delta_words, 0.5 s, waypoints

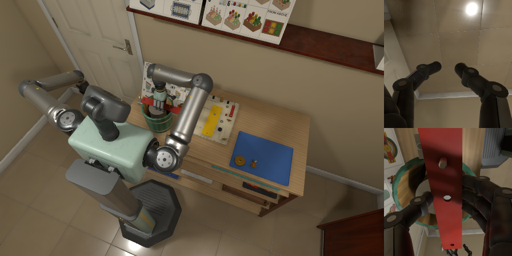R -153 1058 823, 0 100 -2, -35 -2 -94, 39, tips 0 -30 145, 23 27 146, 0 26 147, -23 27 146. L -679 1275 964, -1 100 1, -50 1 -87, 19, tips 0 19 145, 23 -102 129, 0 -17 147, -23 -103 129. Base. Camera 1327, 2 85 53, 100 -3 0

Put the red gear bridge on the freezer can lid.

R left 41 down 4 away 45 tipaway 0 close 15t500515496i500492498m500490498r500492498 L left 1 down 1 open 1t500500500i500500501m500500500r500499499 B500500500
